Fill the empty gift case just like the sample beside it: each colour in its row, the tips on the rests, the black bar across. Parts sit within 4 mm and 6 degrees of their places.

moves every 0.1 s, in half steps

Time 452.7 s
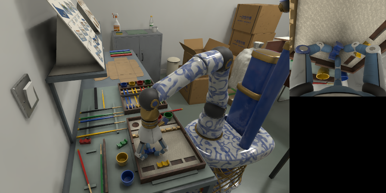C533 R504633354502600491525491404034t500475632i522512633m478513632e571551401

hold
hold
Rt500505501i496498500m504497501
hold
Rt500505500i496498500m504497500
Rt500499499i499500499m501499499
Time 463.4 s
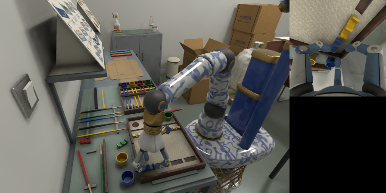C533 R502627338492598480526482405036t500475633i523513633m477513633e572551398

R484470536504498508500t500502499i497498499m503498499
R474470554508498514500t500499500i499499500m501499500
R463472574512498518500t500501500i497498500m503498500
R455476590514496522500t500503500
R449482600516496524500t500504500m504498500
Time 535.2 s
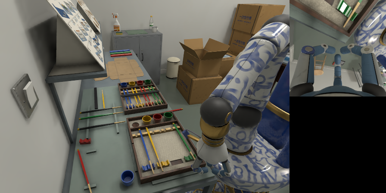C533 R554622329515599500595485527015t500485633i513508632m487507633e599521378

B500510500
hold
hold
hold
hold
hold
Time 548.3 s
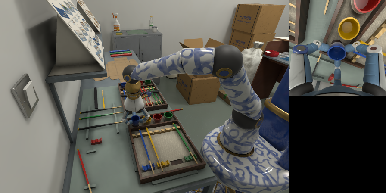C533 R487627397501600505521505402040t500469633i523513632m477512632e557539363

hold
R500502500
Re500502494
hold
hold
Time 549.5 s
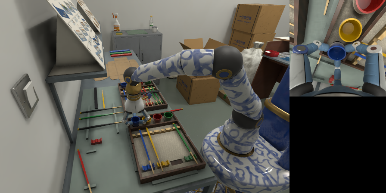C533 R487628397500600505520505402040t500469633i523513632m477512632e557540363

R500506500
hold
hold
R500500500
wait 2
Rt500503499i495496497m505498498
Rt500501499i498499499m502499499
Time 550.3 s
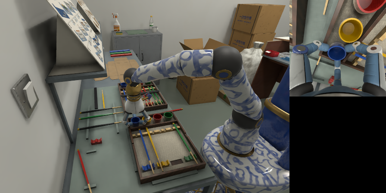C533 R486629397500600505520505402040t500469633i524513632m477512632e557540363

Rt500500501i500501500m499500500
Rt500499501i501501500m499501500
Rt500498503i501501500m498501500
Rt500498503i502501500
Rm499501500
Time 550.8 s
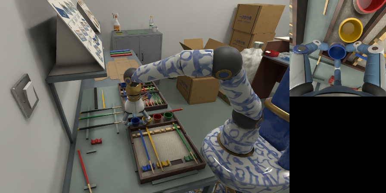C533 R487629397500600506520505402045t500467635i526515632m475513632e557540363

hold
Rt500498501
Rt500497500
hold
Rt500498498
Rt500499498
Rt500499498
Rt500500501i502501502m497502502
Rt500501501
Rt500502501m497502502
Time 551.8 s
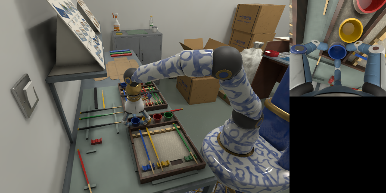C533 R487629397500600505520505402048t500466634i528516634m474515633e557540363

Rt500501501i503501502m496503504
R500496500t500500501i503501502m494504504
R498492500i502501502m494504505
R498490500m494504504
R500486500m495503503
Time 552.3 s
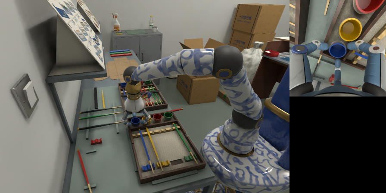C533 R486627397500600505520505402054t500466635i530517636m468518638e557540363

R500484500
R500484502t500499500m501499499
R500490502t500498501m503498498
R500496500
Rt500499501
hold
R500498498t500502498i498499497m503499497
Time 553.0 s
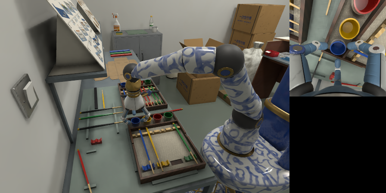C533 R486625397500600505520505402055t500465637i530517636m469518637e558539363

R496492492500500502500t500508496i493496496m507496496
R492488482502498504500t500504499i499500500m501499500
R482490464506498506500t500502499i497498499m503498499
R470496448508500508500t500500499i498499499m502499499e502510466
R455504436508500510500t500501498i498499498m502499498e492520460
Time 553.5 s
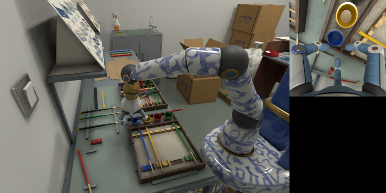C533 R482623390496599509520510403045t500469634i526515634m474515634e560539359

R441508430508498510500t500502499i497499499m502499499e482528460
R429512433506498510500t500502499i497498499m504498499e468540468
R422516441502498508500t500502500i497498500e456550478
R416516453498498506500t500504500e442558494
R412516465496498504500t500503500i498499499m502499499e434566511
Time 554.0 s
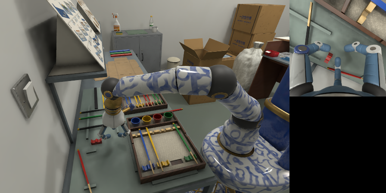C533 R462626372489598513521515403037t500472633i522513633m478513633e549552352

R418516477494498502500i499500500m500499500e434568525
R430514491492498500500i497499499m502499499e440566536
R450510498492500500500i500500501m500500501
R468510502494500500500i501500500
R480508502
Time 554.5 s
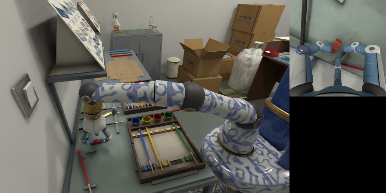C533 R446630369489599508522511403034t500475632i521512633m479512633e534568360

R488506502
R496504502498500502500
hold
hold
hold
hold
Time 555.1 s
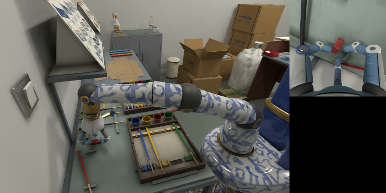C533 R445631369488599507522510403035t500475632i522512632m478512633e533569361

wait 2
R502504502498498498500
R502512502498496498500
R502520502500496500500
R502522500
R500516500
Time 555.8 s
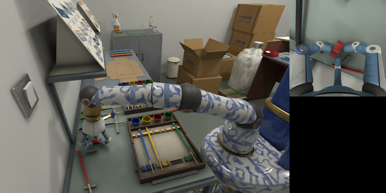C533 R445635369489599506524509403035t500475632i522512632m478512633e533570360

R498510500
R500504500
hold
hold
hold
Rt500505500i496498500m505497499
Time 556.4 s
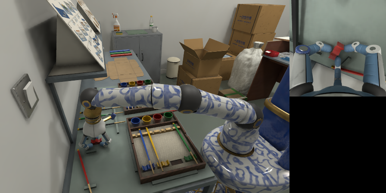C533 R445636369489599506524509403034t500475632i522512632m478512633e533570360

hold
Ri496498500
Rt500501500i496498500m503498500
Rt500500499i498499499m502499499
Rt500502498i496497497m504497497
Rt500504497i495496496m506496496
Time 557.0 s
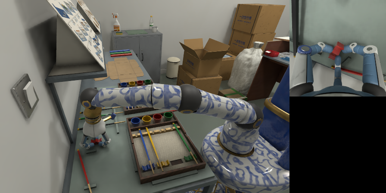C533 R445636369489599506524509403024t500478632i517510632m484510632e533570360

Rm505497497
Rt500506498m504496498
hold
Rt500506498i497496499
Rm502495498
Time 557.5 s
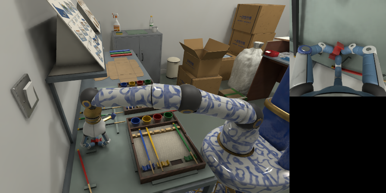C533 R445636369489599506524509403020t500480632i514510631m487509631e533570360

hold
R500496500
R500488500i499495498m502494498
R506482498
R518484494t500505498i500496499m500495499
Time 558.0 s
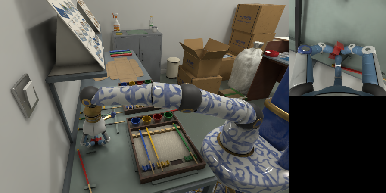C533 R446634369489599506524509403020t500479632i514509631m487509631e534569360

R534484486t500504498i501496499m499495499
R554482478500500498500i501497499
R576480471498500496500i502497499m498496499
R594478465498500496500t500504498m498497500e576428461
R608478463498500494500e586428465
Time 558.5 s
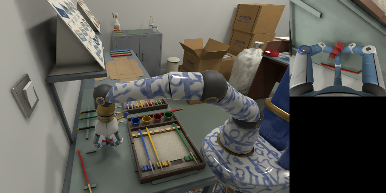C533 R462629363490599505524507403021t500479632i515509631m486509632e549552351

R616478463496500492500i497498498m503497498e590428479
R620480465494500492500t500505498i496498498m504497497e594430495
R622482465494500492500e594436507
R622486465494500492500i497497498e594442519
R622492467494498492500t500504498e590446533
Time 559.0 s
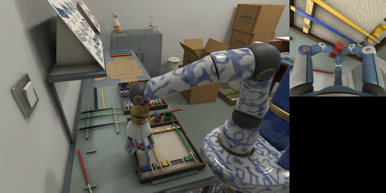C533 R495624353494600499524501403019t500479632i513510631m488509631e575533351

R620498469494498492500i499497499m500497499e584454545
R614502471494500492500t500503498e574462555
R600510475494500492500i500498499e558470558
R582518479494500494500m499497500e538480550
R560522486496500496500m499498500e524488534
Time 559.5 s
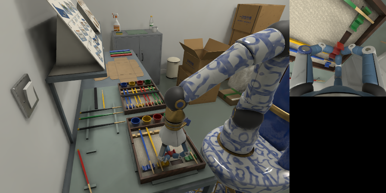C533 R524626346499600493525493403019t500479632i513510631m488509631e594523366

R538522492498500496500
R520518496
R508514498
R504508498i500497499
hold
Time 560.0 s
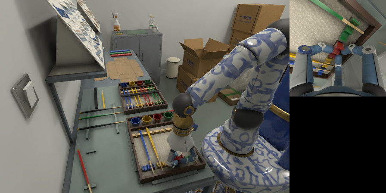C533 R530631344501600492525492403019t500479632i514510631m488509631e595523367

R500500500498500500500
Ri499498499m500498499
Rm501497499
hold
hold
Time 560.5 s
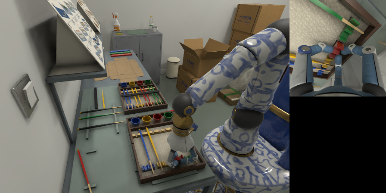C533 R530631344501600491525491403019t500479632i514510631m488509631e595523368

hold
hold
R500502500496498502500
R500504498492498502500
R502504500494500502500
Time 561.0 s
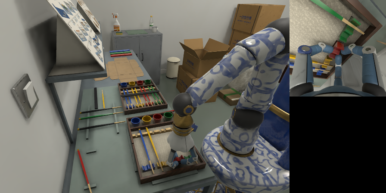C533 R530632344500599488526488404019t500479632i514510631m488509631e595523368

R500504500
R496504502498500500500
R492502502
R494502502502500500500
R498502500506500502500
